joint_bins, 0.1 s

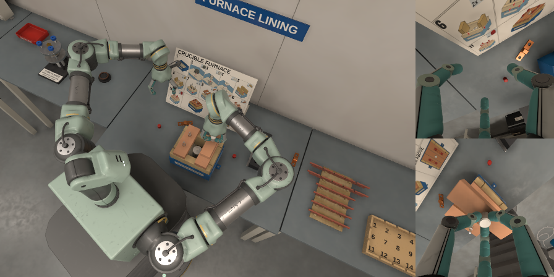R joints 101 17 -88 101 -117 114 15, 454 -23 1034, 0 0 -100, -85 -53 0, 16, tips 0 -15 146, 13 8 146, -14 8 146. L joints 102 53 -108 91 -113 97 -67, 524 358 941, 0 0 -100, 29 -96 0, 90, tips 0 54 147, 46 -27 147, -46 -27 147. Torso joints 358. Base. Camera 57 -286 1953, 36 27 -89, 68 -73 6

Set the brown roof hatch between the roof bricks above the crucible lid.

124 122 128 128 125 126 135 1 128 128 128 128 128 128 128 128 128 128 128 128 128 128 128 128 163 128 128 128 128 128 128 128 128 128 128 128 128 128
